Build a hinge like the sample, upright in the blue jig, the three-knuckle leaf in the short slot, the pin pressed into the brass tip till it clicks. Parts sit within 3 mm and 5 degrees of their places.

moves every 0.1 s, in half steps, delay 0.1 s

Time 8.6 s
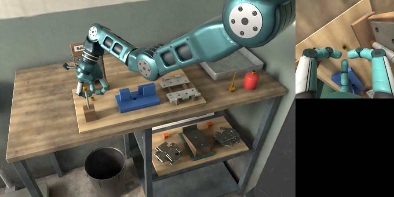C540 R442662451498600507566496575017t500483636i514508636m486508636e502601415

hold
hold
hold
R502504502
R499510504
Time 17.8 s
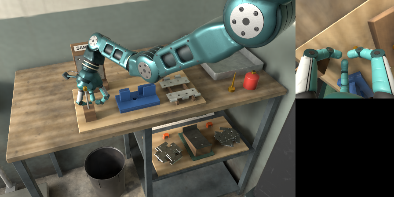C540 R444669445499600501566500575016t500484637i514508638m486508637e503604412

hold
hold
R500500502
R500496502
R499492506
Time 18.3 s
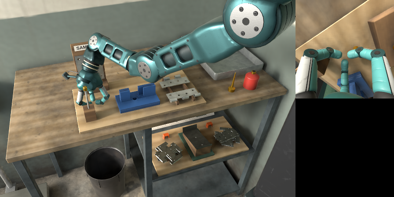C540 R444669445500600500566500575016t500484637i514508637m486508637e503604413

R496490507502500500500i500500499
R490494510508498502500
R485498513513498505500
R483502515517500506500
R483506513517500506500
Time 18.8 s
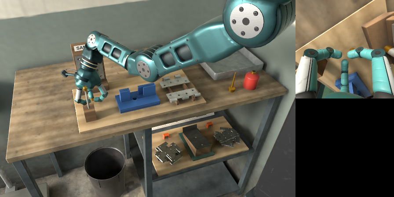C540 R441668448497600509566495575016t500484637i514508636m486508637e503604412

R484506511515500505500
R488508510513500505500
R493510507
R500512502
R502510500
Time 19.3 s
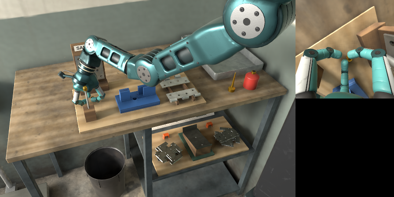C540 R438670450494598517566491574016t500484637i514508636m486508637e503605410

R506506499498500500500
R509502498
R511500498496500499500
R509500498496500497500
R506498499
